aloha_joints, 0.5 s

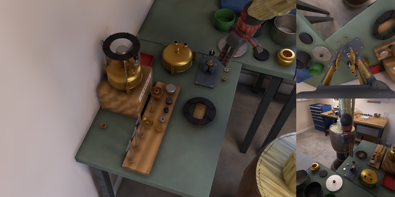R joints 28 2 37 103 7 25 -27, 509 -233 143, 22 -6 -97, 12 99 -3, 33. Torso joints 265. Camera 83 616 1162, 41 -40 -82, -71 -70 -2
[0.483, 0.033, 0.652, 1.799, 0.127, 0.432, -0.477, 0.25, 0.265]

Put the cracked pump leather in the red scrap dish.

[0.401, 0.058, 0.631, 1.764, 0.014, 0.348, -0.016, 0.25, 0.265]
